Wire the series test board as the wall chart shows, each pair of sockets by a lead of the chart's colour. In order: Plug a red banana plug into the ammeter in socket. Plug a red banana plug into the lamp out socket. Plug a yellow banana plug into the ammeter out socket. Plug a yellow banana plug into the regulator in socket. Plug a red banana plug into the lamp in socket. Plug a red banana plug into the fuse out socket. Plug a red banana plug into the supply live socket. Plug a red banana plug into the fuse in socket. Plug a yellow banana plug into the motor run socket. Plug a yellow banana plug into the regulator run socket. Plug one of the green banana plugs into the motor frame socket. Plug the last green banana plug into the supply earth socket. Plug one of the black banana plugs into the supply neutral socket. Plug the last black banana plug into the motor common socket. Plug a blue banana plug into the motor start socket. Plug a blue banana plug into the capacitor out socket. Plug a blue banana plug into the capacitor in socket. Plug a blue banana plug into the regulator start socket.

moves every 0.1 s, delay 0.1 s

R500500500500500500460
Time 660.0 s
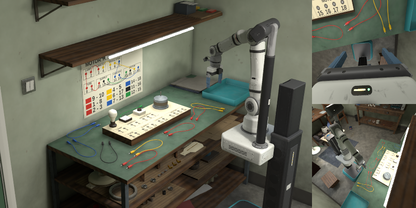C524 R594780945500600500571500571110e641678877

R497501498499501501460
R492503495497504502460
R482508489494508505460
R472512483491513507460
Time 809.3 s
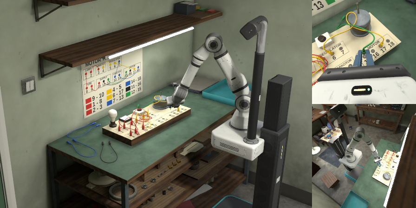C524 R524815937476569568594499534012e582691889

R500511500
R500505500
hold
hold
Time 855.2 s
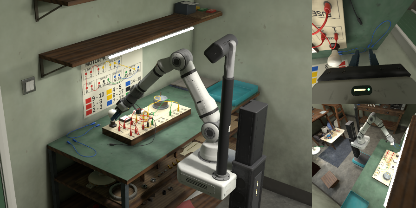C524 R437800858439579508463480409029e530694816

R488537495508486500500
R494541498504493500500
R498542499
R500538500502500500500
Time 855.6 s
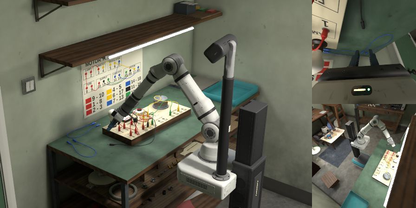C524 R430816855439579504490498400029e520702820

R501531501
R501521500
R500513500501500500500
hold
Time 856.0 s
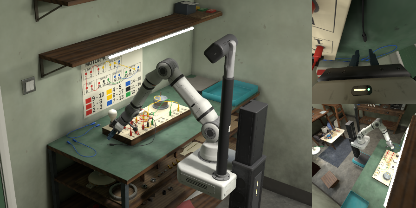C524 R430830855439579505490499400029e514709824

R500501500
hold
hold
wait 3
R504503498500497500500
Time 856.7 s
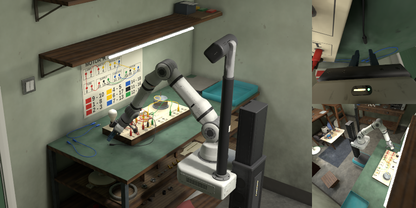C524 R430831855439579506490500400029e513710824

R509506496500495500500
R512511495500494500500
R511513495500494501500
R506514497
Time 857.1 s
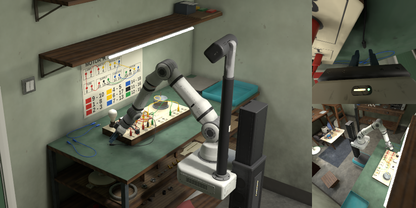C524 R433834854439579503496500400029e513710825

R502513499
R500510499
R500507499
hold
